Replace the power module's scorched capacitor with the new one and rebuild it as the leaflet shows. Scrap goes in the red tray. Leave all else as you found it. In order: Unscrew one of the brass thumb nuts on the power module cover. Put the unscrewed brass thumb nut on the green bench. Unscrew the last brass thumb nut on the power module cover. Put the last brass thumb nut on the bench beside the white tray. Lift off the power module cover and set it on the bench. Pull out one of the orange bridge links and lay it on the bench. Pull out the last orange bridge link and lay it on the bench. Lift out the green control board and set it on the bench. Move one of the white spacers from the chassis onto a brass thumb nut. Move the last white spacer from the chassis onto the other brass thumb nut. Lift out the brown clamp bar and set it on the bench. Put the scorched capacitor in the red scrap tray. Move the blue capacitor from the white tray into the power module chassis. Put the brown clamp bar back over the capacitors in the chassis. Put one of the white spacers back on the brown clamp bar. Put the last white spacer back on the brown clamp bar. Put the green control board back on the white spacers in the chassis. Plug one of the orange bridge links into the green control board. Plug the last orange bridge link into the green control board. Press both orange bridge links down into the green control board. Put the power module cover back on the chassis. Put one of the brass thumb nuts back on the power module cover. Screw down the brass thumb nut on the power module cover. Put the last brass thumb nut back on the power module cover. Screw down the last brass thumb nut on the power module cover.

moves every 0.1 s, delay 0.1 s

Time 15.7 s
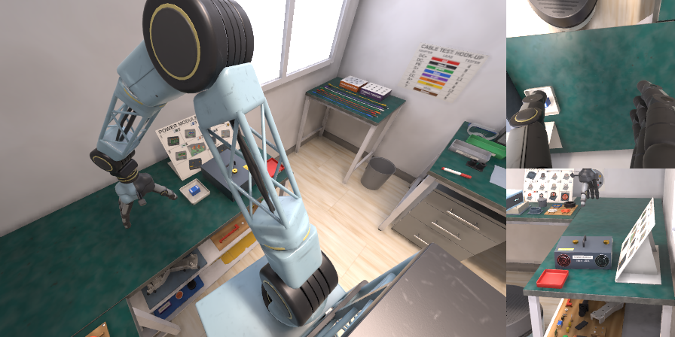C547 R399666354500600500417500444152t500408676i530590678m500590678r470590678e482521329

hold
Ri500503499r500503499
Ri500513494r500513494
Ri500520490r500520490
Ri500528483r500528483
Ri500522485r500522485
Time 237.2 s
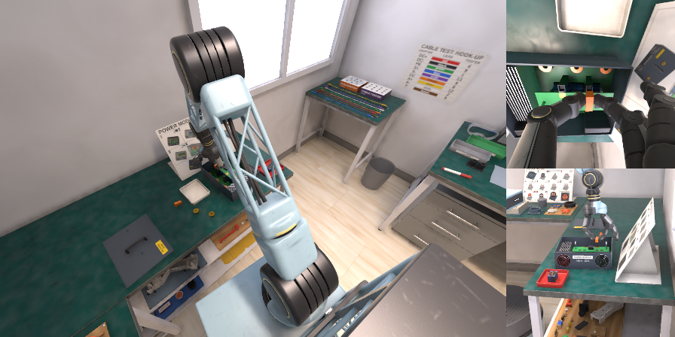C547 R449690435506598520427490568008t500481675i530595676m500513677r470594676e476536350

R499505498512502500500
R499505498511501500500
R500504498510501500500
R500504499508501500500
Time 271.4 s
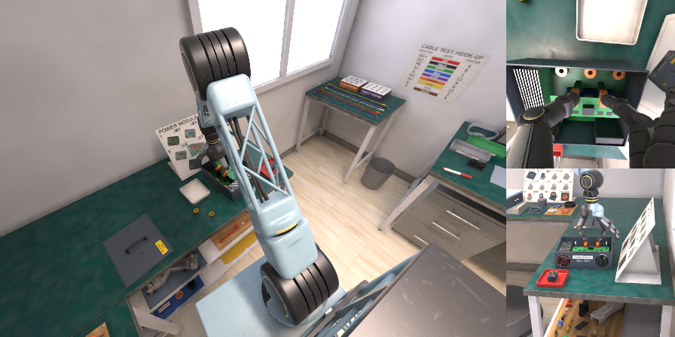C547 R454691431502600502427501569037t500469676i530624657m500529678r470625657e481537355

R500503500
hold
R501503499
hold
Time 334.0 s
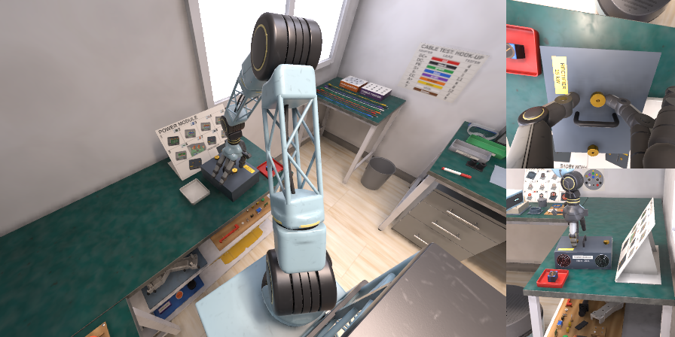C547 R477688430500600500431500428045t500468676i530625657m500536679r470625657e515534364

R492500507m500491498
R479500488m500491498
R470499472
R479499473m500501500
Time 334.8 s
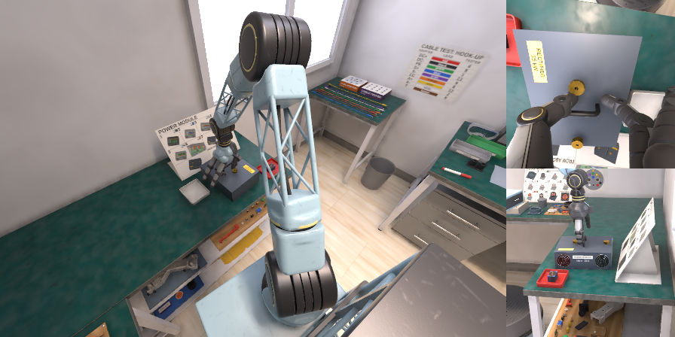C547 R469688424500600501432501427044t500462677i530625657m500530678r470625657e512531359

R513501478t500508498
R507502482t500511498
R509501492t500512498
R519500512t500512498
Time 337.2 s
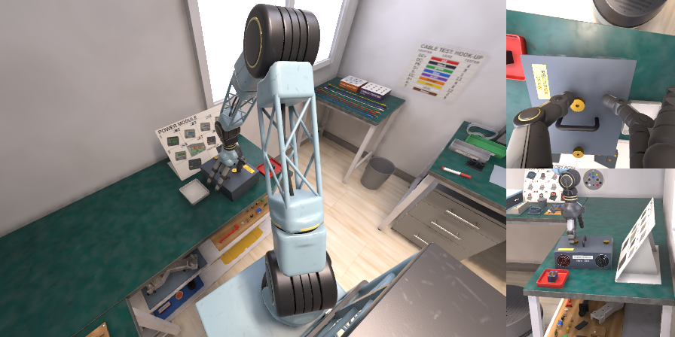C547 R475688418500600500431501428044t500463677i530625657m500530678r470625657e513528356

Rt500506498
Rt500500501
Rt500497501
R503500503
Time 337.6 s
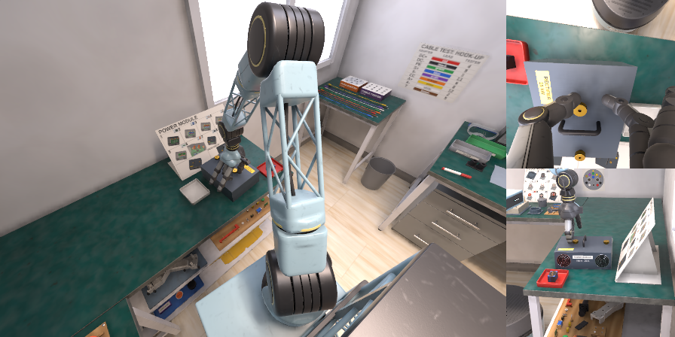C547 R476688418500600500431500428037t500470675i530625657m500530678r470625657e514528356

R513501515
R523502526
R516501524t500499500
R501500514
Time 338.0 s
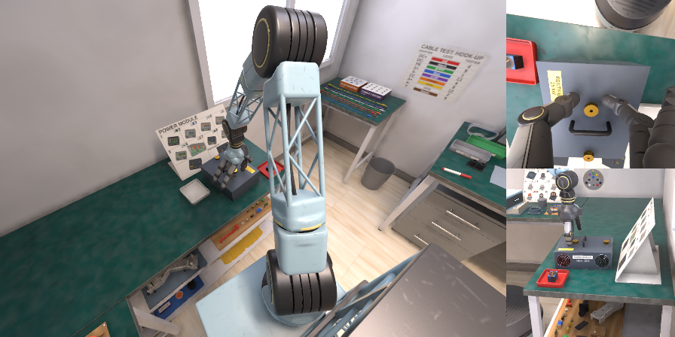C547 R483688425500600500431500428039t500468676i530625657m500530678r470625657e518531360

R487499507
R482499508
R484500513
R490501516m500493499
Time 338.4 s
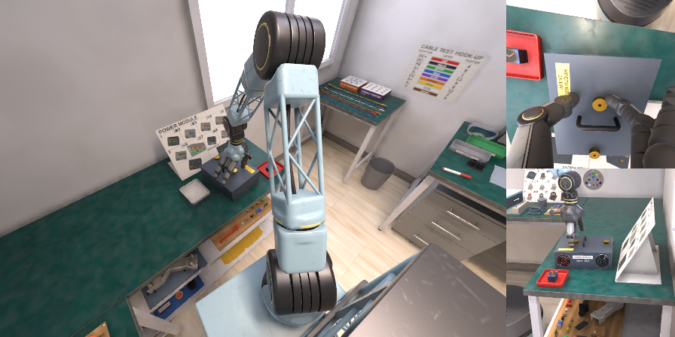C547 R479688428500600499431500427045t500468676i530625657m500536679r470625657e516532361

R493501515m500491498
R490500508m500489498
R478499488m500489498
R469497472m500494499
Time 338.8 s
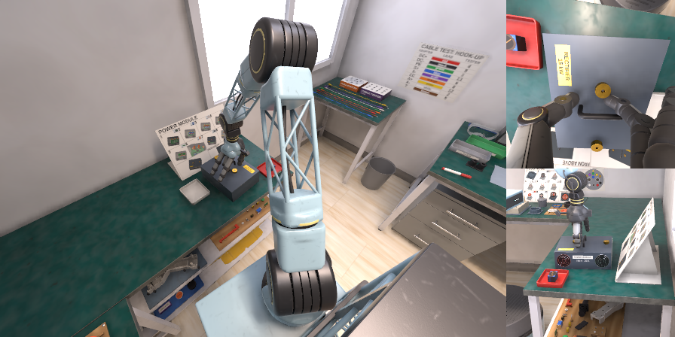C547 R474688432500600499431500428038t500468676i530625657m500529677r470625657e512534363

R479498473m500501500
R497500485m500504501
R512502493
R519502491
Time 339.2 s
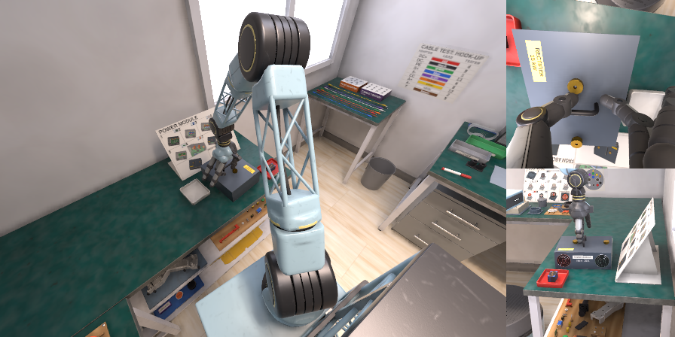C547 R467688424500600501431501427039t500466676i530625657m500528677r470625657e509532360

R519502483
R513502478t500507499
R508501480t500511499
R510501489t500512498
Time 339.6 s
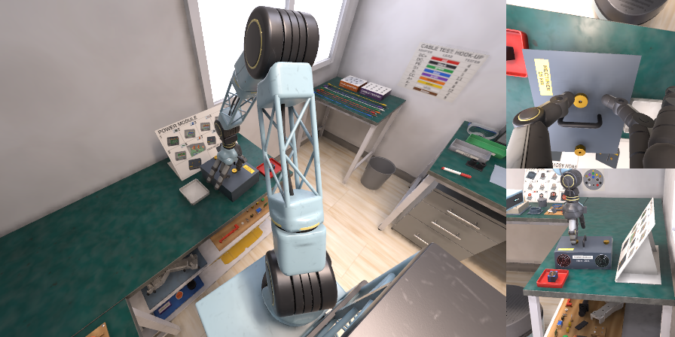C547 R473688419500600501431501428047t500459677i530625657m500530678r470625657e513528356

R521500509t500512498
R529500527
R519500527t500499500
R502501517
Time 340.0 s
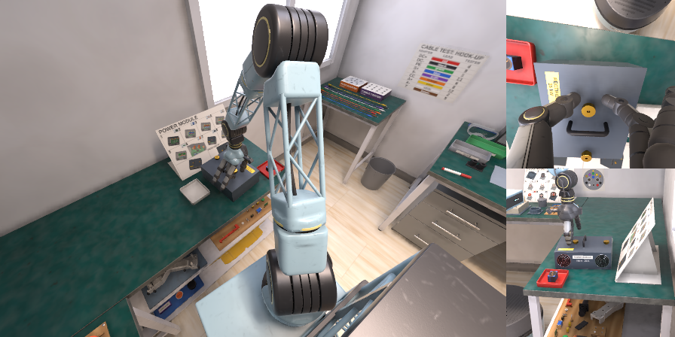C547 R482688424500600500431500428035t500471675i530625657m500530678r470625657e518530359

R487500508t500496501e490505505
R481499508
R484500514
R491500518m500495499
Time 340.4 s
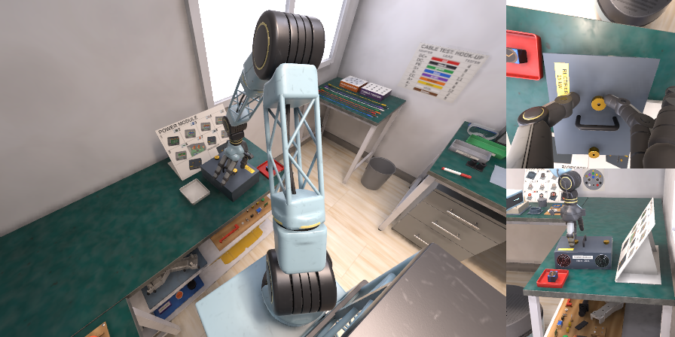C547 R478688428500600499431500427043t500468676i530625657m500535679r470625657e515532362

R494500515m500493499
R491500507m500491498
R479500488m500491498
R471501474m500496499
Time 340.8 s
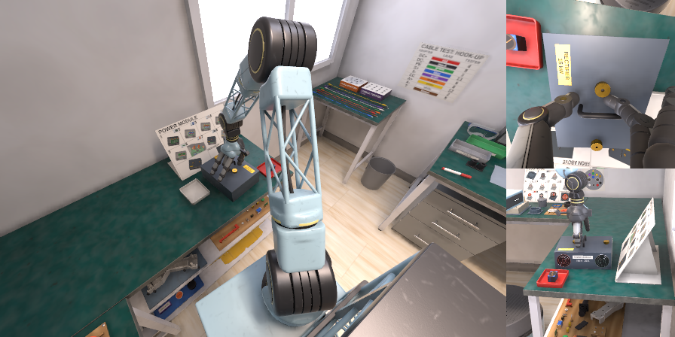C547 R474688432500600500431500428039t500468676i530625657m500530678r470625657e512534363

R480501475m500501501
R497500485m500503501
R512500493
R519501492
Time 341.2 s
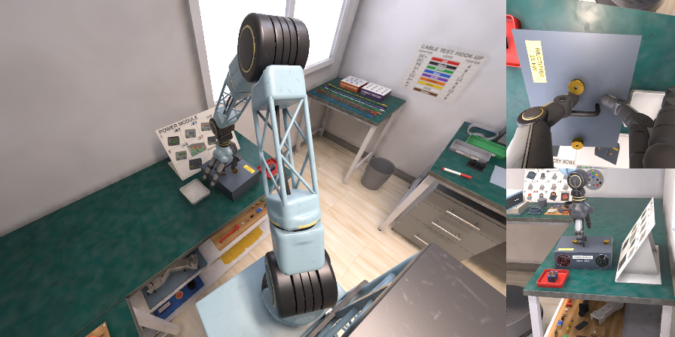C547 R467688424500600501431501428040t500466676i530625657m500529678r470625657e509532360

R519501484t500504499
R513501479
R508500481t500509498
R509501490t500511498
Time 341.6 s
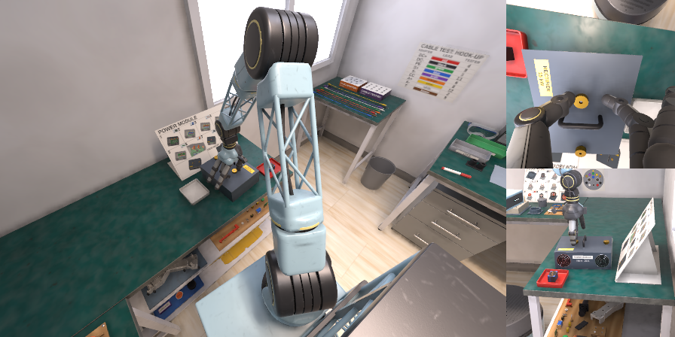C547 R474688419500600501431500428046t500461677i530625657m500530678r470625657e512529357

R518500510t500511498
R524499527
R515499525t500499500
R499499513
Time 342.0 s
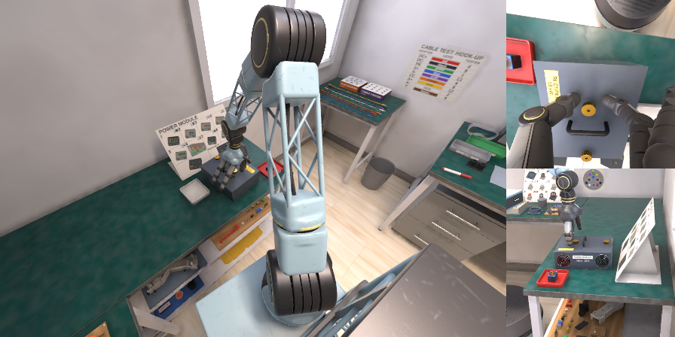C547 R481688424500600500431500428036t500471675i530625657m500530678r470625657e517530359

R488500506t500496501
R486500509
R487500513
R489500514m500496499
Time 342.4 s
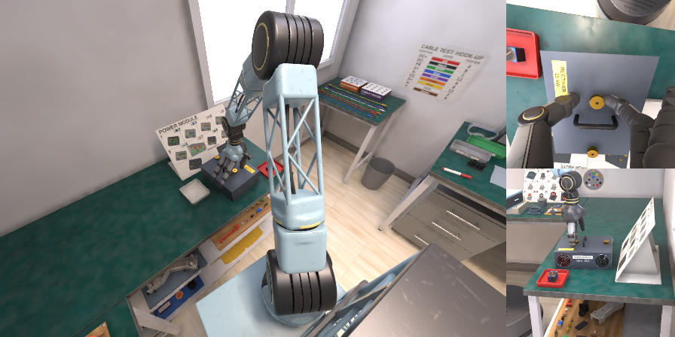C547 R477688428500600500431500428043t500468676i530625657m500534679r470625657e515533362

R492500513m500494499
R493500508m500495499
R483499490m500499500
R473498474
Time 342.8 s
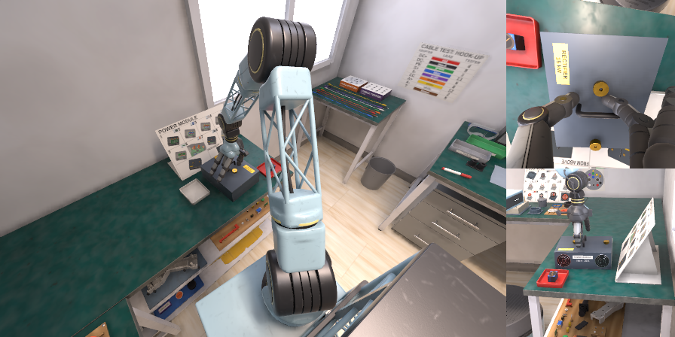C547 R473688432500600500431500428038t500468676i530625657m500529678r470625657e512534363

R481498474
R497499485m500501500
R512501492
R519501491
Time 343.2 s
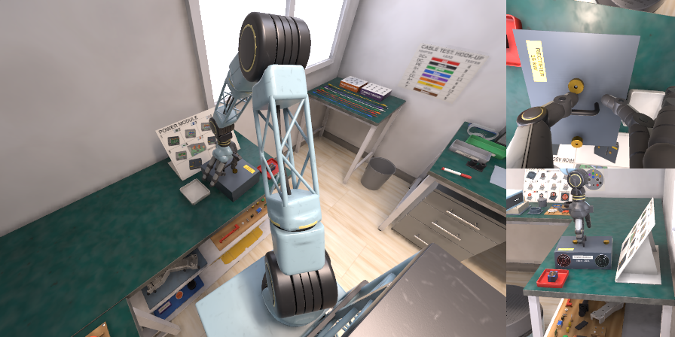C547 R467687424500600501431501427041t500465676i530625657m500530678r470625657e510531359

R518502483t500504499
R512503478t500508499
R508503480t500510498
R510502488t500513498
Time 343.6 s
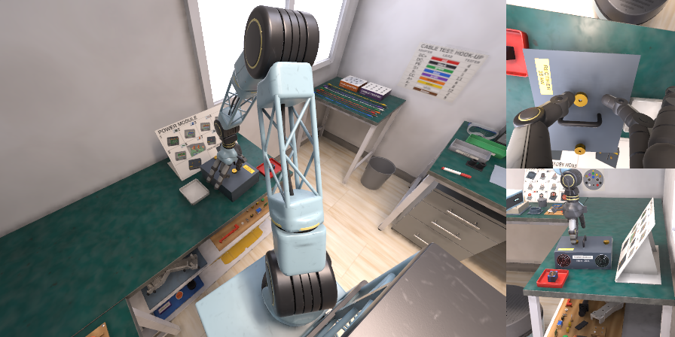C547 R473687419500600501431501428048t500459677i530625657m500530678r470625657e513528356

R520501509t500513498
R528500527t500506499
R517500525t500499500
R498500514t500496501
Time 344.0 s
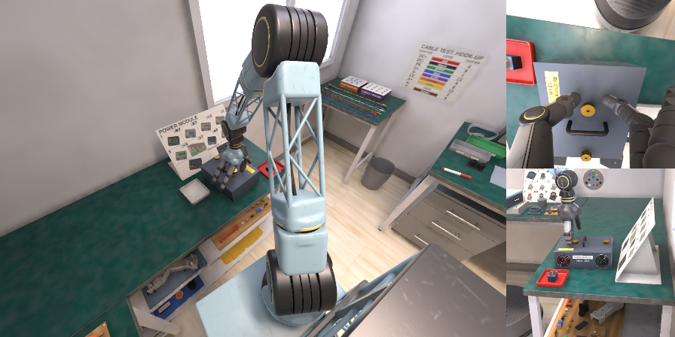C547 R482688424500600500431500428035t500472675i530625657m500530678r470625657e518530359

R486500508e490505505
R486500510e489505505
R488500514
R490499516
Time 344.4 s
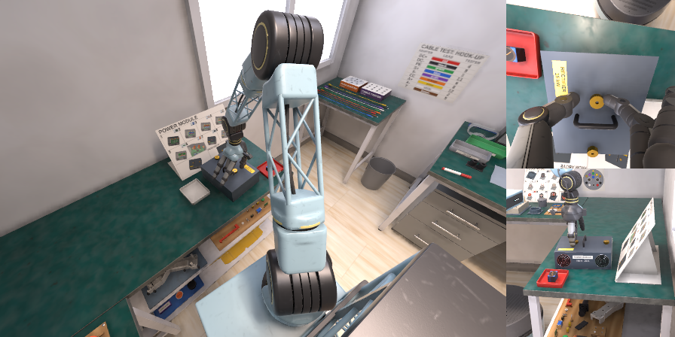C547 R477688428500600499431500428043t500468676i530625657m500535679r470625657e515532362

R492500515m500494499
R492501509m500494499
R482500491
R472499475m500499500
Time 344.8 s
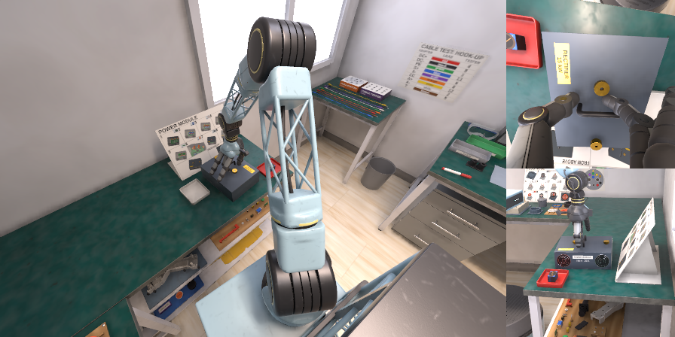C547 R473688432500600500431500428038t500468676i530625657m500530678r470625657e512534363

R480499474m500501500
R497500484
R512501492
R519500491m500501500
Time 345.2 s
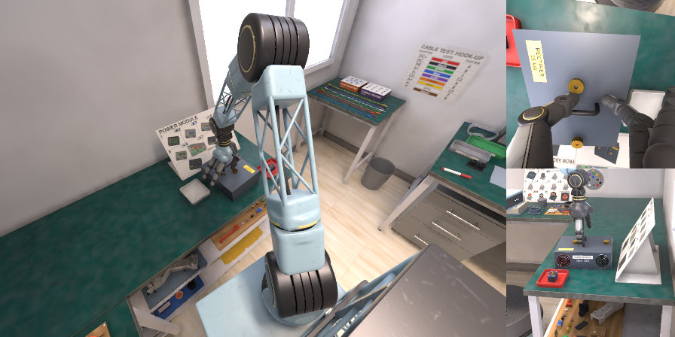C547 R467688424500600501431501428039t500467676i530625657m500530678r470625657e510531359

R519501483
R516503476
R513506481t500505499
R512506490t500507499
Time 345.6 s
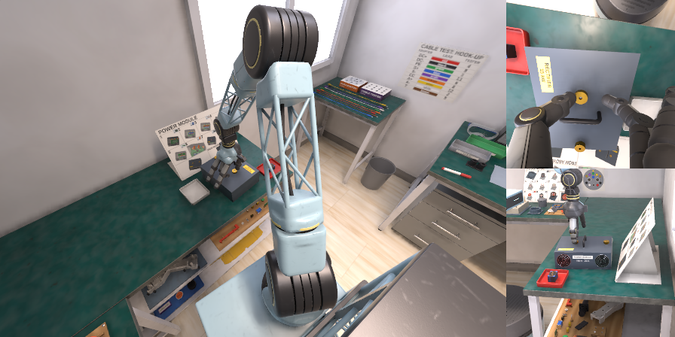C547 R473687419501600502431501427045t500462677i530625657m500530678r470625657e512528356

R509504497t500508499
Rt500504499
Rt500501500
Rt500499500
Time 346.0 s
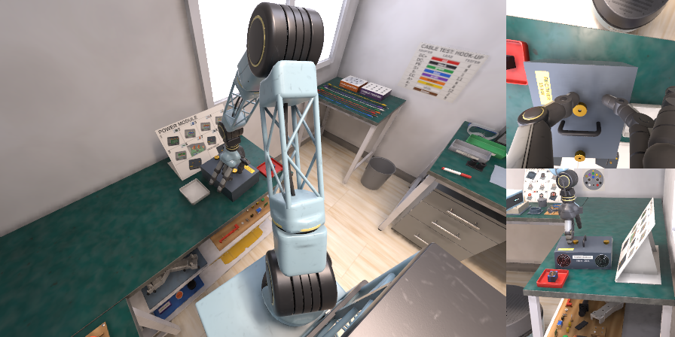C547 R476688417500600500431500428038t500469675i530625657m500530678r470625657e514528356

R501498500t500497500m500502500
R500489500t500493500m500505500
R500478500t500491500m500508500
R502463499t500489500m500510500
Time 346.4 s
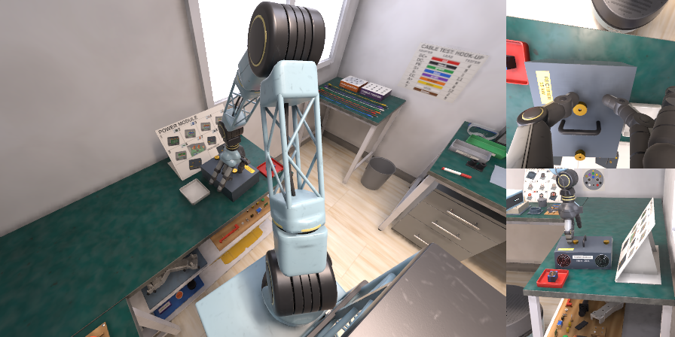C547 R476685417500600500431500428045t500465676i530625657m500533678r470625657e515526353

R502451499t500488500m500511500
R502446496t500488500m500512500
R502448492t500487500m500512500
R502455488t500489500m500510500
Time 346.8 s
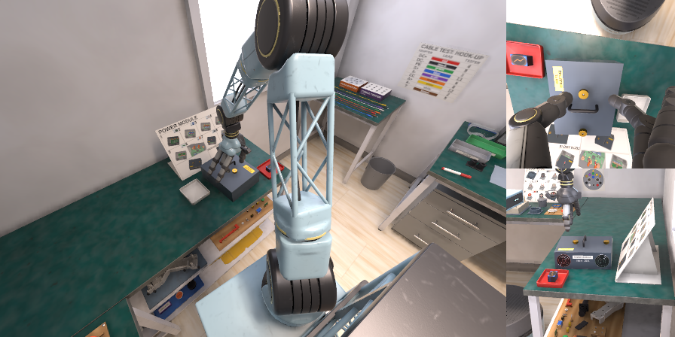C547 R477665416500600501431500428071t500452676i530625657m500546678r470625657e519517338

R503465484t500493500
R504481483
R505495484
R504502490
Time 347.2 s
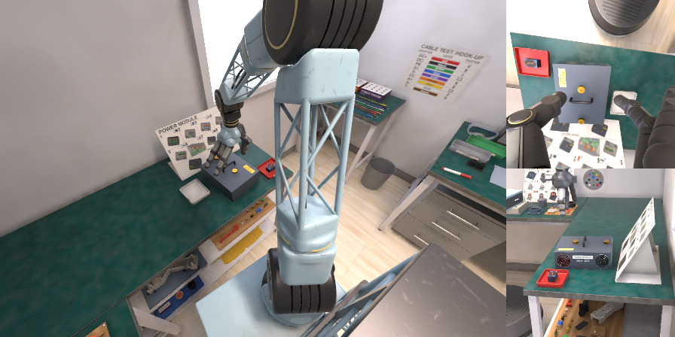C547 R479652410500600501431500428086t500444676i530625657m500554678r470625657e521512328

hold
hold
hold
hold
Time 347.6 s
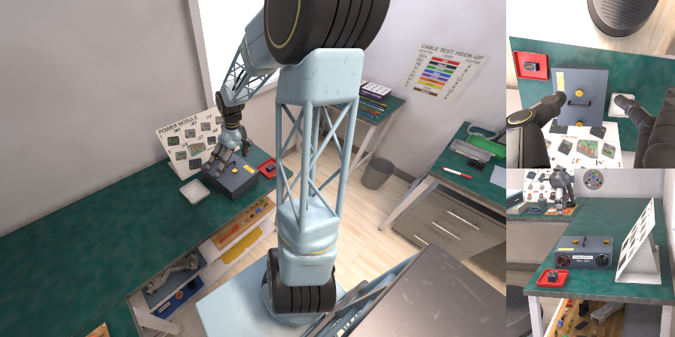C547 R479653408500600500431500428087t500444676i530625657m500554678r470625657e521512327

hold
hold
hold
hold
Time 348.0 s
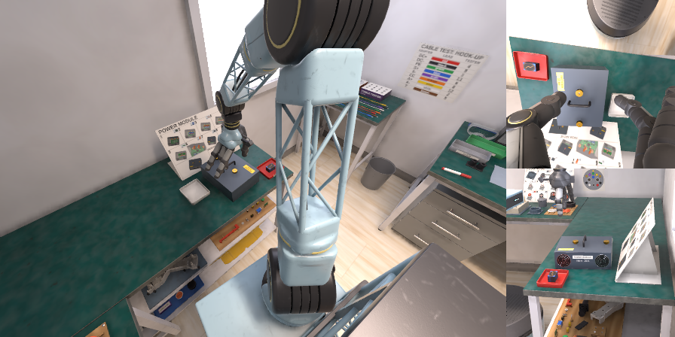C547 R479653408500600500431500428087t500444676i530625657m500554678r470625657e521512327

hold
hold
hold
hold
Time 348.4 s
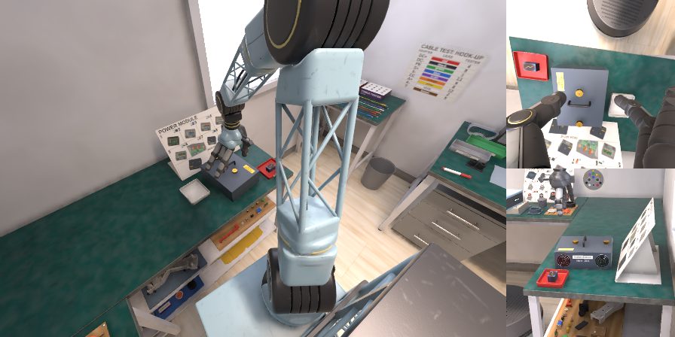C547 R479653408500600500431500428087t500444676i530625657m500554678r470625657e521512327

done
